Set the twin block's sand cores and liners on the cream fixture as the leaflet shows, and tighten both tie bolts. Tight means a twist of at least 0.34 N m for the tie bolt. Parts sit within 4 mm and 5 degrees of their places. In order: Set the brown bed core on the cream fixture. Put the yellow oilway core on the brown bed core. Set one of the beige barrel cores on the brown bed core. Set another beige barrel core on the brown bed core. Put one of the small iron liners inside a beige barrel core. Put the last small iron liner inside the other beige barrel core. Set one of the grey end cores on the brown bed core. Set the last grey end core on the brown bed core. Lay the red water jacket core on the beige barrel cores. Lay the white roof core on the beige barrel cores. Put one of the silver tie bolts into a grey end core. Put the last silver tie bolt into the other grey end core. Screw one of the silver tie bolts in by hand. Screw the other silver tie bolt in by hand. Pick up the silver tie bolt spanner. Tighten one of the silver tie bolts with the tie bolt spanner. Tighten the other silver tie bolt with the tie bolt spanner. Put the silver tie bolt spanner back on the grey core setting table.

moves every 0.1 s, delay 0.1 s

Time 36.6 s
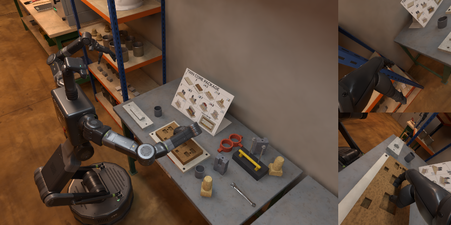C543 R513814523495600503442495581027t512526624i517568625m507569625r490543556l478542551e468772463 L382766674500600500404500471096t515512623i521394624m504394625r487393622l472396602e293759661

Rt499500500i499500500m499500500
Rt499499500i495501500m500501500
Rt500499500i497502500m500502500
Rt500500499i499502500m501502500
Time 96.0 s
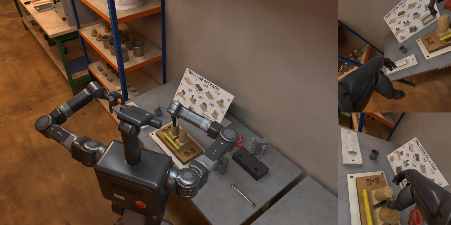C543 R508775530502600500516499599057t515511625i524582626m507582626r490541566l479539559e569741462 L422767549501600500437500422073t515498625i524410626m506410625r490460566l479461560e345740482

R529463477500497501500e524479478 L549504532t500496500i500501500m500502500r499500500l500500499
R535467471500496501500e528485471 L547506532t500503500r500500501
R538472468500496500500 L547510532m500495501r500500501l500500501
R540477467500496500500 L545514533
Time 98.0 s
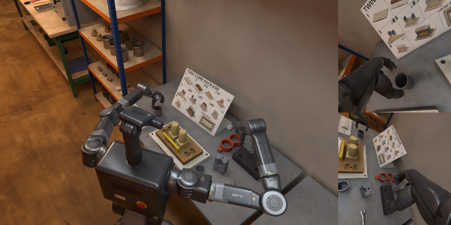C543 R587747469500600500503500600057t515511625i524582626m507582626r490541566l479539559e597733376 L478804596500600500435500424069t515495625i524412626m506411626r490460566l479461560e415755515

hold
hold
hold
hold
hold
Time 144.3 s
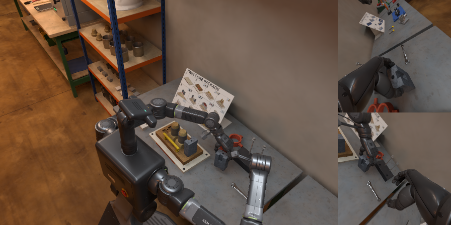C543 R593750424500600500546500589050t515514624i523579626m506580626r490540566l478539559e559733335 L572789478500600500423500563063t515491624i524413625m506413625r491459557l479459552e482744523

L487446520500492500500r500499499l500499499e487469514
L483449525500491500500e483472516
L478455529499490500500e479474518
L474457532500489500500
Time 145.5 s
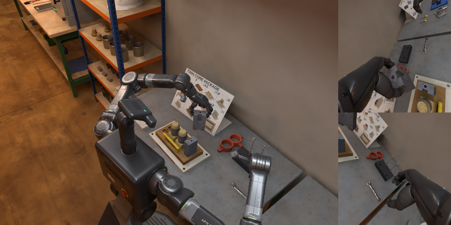C543 R593750424500600500546500589050t515514624i523579626m506580626r490540566l478539559e559733334 L537743511500600500401500512063t515491624i524413625m506413625r490458556l478458551e445717546

L458499540500481501500e454500508
L461503541500483501500e457506506
L463506541500483500500e458509504
L463509543500483500500e457510502
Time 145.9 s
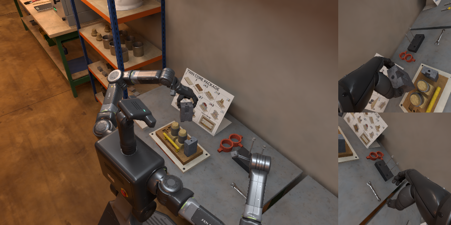C543 R592750424500600500546500589050t515514624i523579626m506580626r490540566l478539559e559733334 L520743527500600500401500486063t515491624i524413625m506413625r490458556l478458551e425718550

L463511542500484501500e461508499
L464512538500484501500
L467515528500485500500
L473519516501487500500
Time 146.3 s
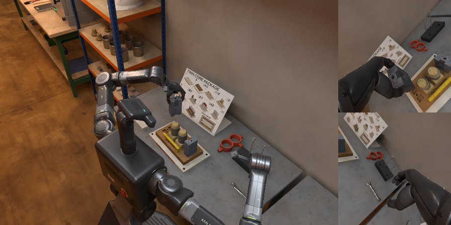C543 R592750424500600500546500589050t515514624i523579626m506580626r490540566l478539559e559733334 L505748544500600500407500462063t515491624i524413625m506413625r490458556l478458551e408722550

L480529505501490501500
L487541498500492501500
L493550496500493500500
L496554497500494500500e494516499
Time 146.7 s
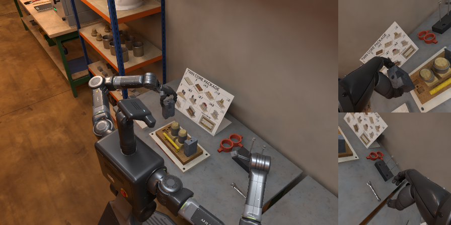C543 R592749424500600500546500589050t515514624i523579626m506580626r490540566l478539559e559733334 L496761548500600500415500448063t515491624i524413625m506413625r490458556l478458551e399728548

L498548498500495500500e497513500
L499537499500496500500e501511500
Re500500500 L499524499e501508500
hold
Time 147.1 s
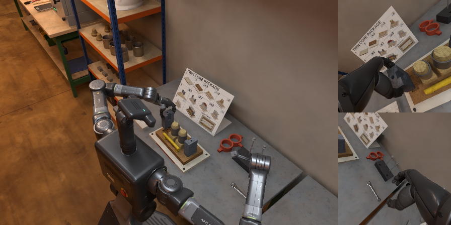C543 R592750424500600500546500589050t515514624i523579626m506580626r490540566l478539559e559732334 L495782547499600500419499441063t515491624i524413625m506413625r490458556l478458551e398734548

L499501499
hold
hold
hold
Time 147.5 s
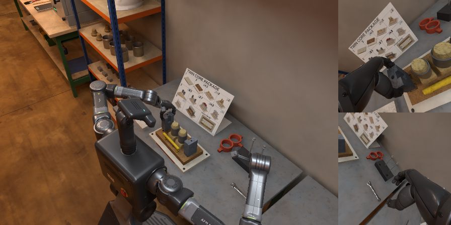C543 R592750424500600500546500589050t515514624i523579626m506580626r490540566l478539559e559733334 L495784547500600500419500441063t515491624i524413625m506413625r490458556l478458551e398735548

hold
L500498501
hold
L500498500
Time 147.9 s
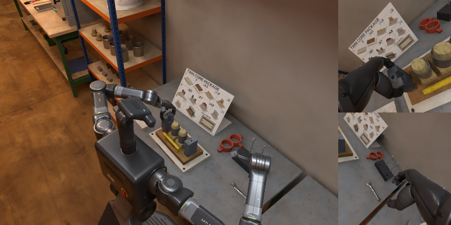C543 R592750424500600500546500589050t515514624i523579626m506580626r490540566l478539559e559733334 L495784547499600500419500441063t515491624i524413625m506413625r490458556l478458551e398735548

hold
hold
hold
L500500499499500499500t503477497i498513499m500511499r500499500
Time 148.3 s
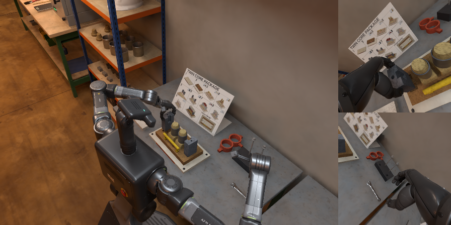C543 R592750424500600500546500589050t515514624i523579626m506580626r490540566l478539559e559733334 L495784547499600500419500441063t515491624i524413625m506413625r490458556l478458551e398735548

L500501499498499499500
L500500499498499499500
hold
hold
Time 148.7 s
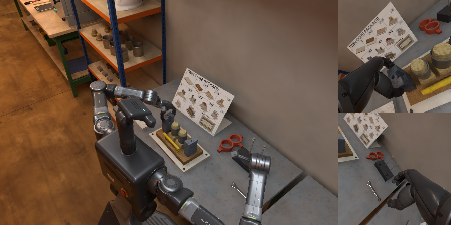C543 R592750424500600500546500589050t515514624i523579626m506580626r490540566l478539559e559733334 L496785547501600498420499440063t516491624i523414625m506414625r490457556l478458551e398735548

hold
L499499500t500476497i500513499
L499501500
L499503500
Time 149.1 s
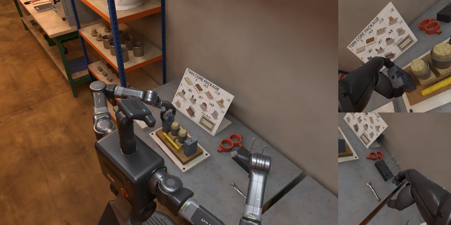C543 R592750424500600500546500589050t515514624i523579626m506580626r490540566l478539559e559733334 L496786547501600498420499440063t516491625i523414625m506414626r490457556l478458551e398735548

L500503500
L500503500
L500503500
L499503500
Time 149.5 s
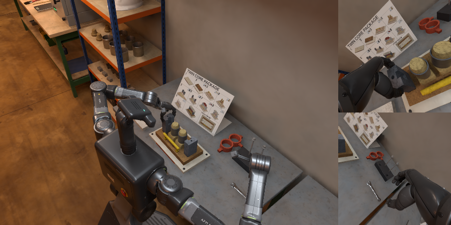C543 R592750424500600500546500589050t515514624i523579626m506580626r490540566l478539559e559733334 L496788546501600498420499440063t515491624i524414625m506413626r490457556l478458551e398736548

L499503500
L499503500
L500503500
L500501500
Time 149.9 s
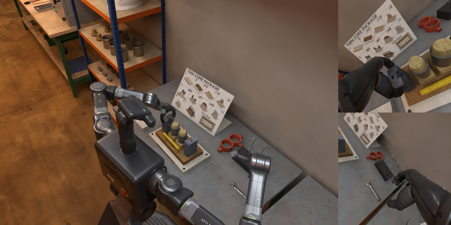C543 R592750424500600500546500589050t515514624i523579626m506580626r490540566l478539559e559733334 L496790547501600498420499440063t515491624i524414625m506413626r490457556l478458551e398737548

hold
L500500500500501500500
hold
hold
L500498500
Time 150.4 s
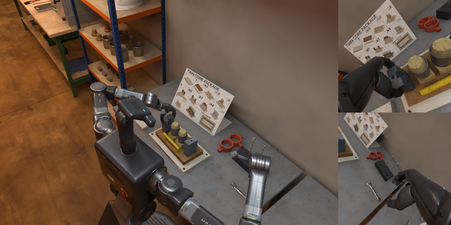C543 R592750424500600500546500589050t515514624i523579626m506580626r490540566l478539559e559733334 L496790546501600498419499441063t515491624i523414625m506413626r490457556l478458551e398737548

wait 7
Lt501478497i499512499
L499499500t500489499i499506500m500505499
Lt500501500i500499500m500500501
Lm500499500
Lt500501500i500498500m500498500
Lt500501500i500498500m500498499
Lt500503500i500497500m500497500
Lt500507500i500494500m500494500r500502504l500500502
Li500496500m500496500r500501504l501502505
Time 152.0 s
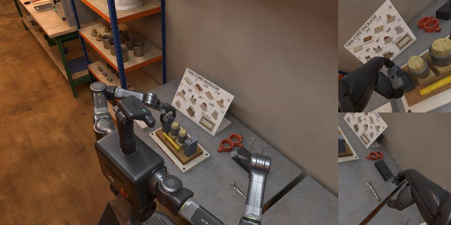C543 R592750424500600500546500589050t515514624i523579626m506580626r490540566l478539559e559733334 L496790546501600498419499441070t515495624i523410625m506410626r490457556l478458551e398737548

L500500501t500504500i500498500r500503504l500502503
Lr500501505l501502505
L500494500r500501505l500500503
L499485500
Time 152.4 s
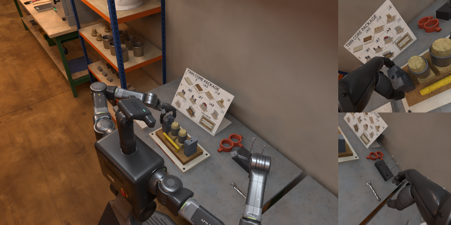C543 R592750424500600500546500589050t515514624i523579626m506580626r490540566l478539559e559733334 L496790546501600498419499441079t515500624i523406625m506406625r490460562l479460556e398737548

L499477501l500500502
L499473501r500500502
L494467502
L485460503500502500500
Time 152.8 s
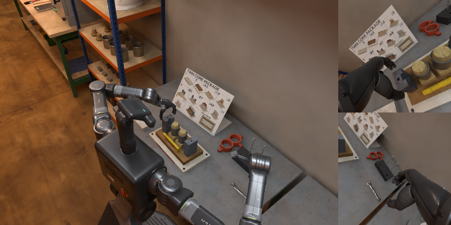C543 R592750424500600500546500589050t515514624i523579626m506580626r490540566l478539559e559733334 L496780547501600498419500441079t515500624i523406625m506406625r490460566l479460559e397735548

L474458507500504500500l500501501
L464462511500504500500
L458467517500504500500
L456471521500504501500
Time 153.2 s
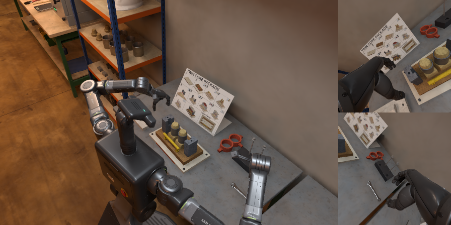C543 R592750424500600500546500589050t515514624i523579626m506580626r490540566l478539559e559733334 L484764550501600498417500445079t515500624i523406625m506406625r490460566l478461560e387731545

L456474523501504501500
L456474524501504500500
L460475520500504500500
L465476514500504501500
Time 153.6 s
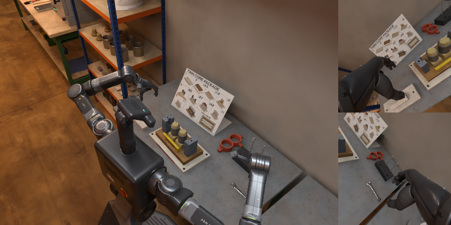C543 R592749424500600500546500589050t515514624i523579626m506580626r490540566l478539559e559733334 L465753559501600499413501450079t515500624i523406625m506406625r490460566l478461560e373732536

L475485509501504501500
L485499505501504501500
L493506503
hold
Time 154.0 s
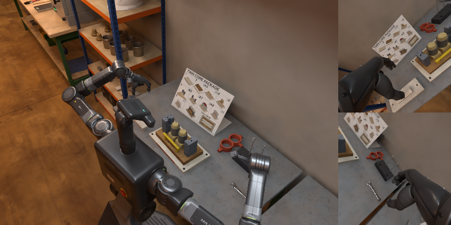C543 R592749423500600500546500589050t515514624i523579626m506580626r490540566l478539559e559733334 L456749562500600500411500455079t515500624i523406625m506406625r490460566l478461560e367732531

hold
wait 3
L501500500
L502500501
hold
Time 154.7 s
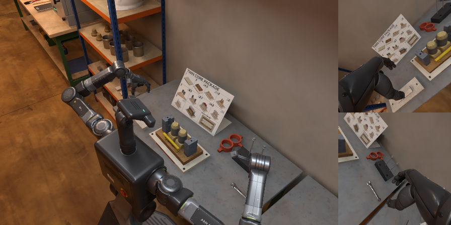C543 R592749424500600500546500589050t515514624i523579626m506580626r490540566l478539559e559733334 L455749562500600500411500455079t515500624i523406625m506406625r490460566l478461560e366733531

hold
hold
B500501499
B500504493
B499509483
